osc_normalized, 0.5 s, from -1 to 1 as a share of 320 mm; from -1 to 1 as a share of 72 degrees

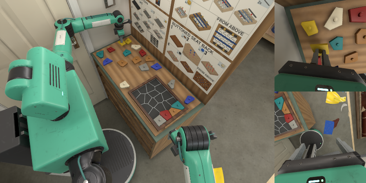R 402 -286 298, 0 0 -100, 0 -100 0, 110. L 526 660 94, 0 0 -100, -16 -99 0, 13. Base. Camera 215 -320 965, 21 47 -86, 90 -44 -2

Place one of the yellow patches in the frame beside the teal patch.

[0.001, -0.001, -0.001, 0.000, 0.000, 0.000, -1.00, 0.063, -0.413, 0.007, -0.004, 0.000, 0.249, 1.00, 0.000, 0.000, 0.000]
